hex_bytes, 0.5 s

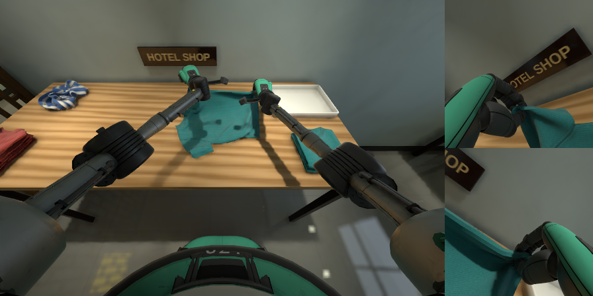R 165 434 673, -1 77 64, 1 -64 77, 0, tips 14 47 121, 20 58 126, 4 56 124, -13 52 122, -27 54 109. L -144 375 671, -28 76 59, 32 65 -69, 0, tips 16 -46 121, 23 -59 125, 4 -57 124, -13 -53 122, -27 -55 109. Base. Head 0 48. Camera 1323, 0 80 60, 100 0 0

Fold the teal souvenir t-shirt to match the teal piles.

7747DF91B7CB7F1803FFF8008008008008008008008008008008008008008008008868B98B580B874873FFF800800800800800800800800800800800800800800800800800800800800
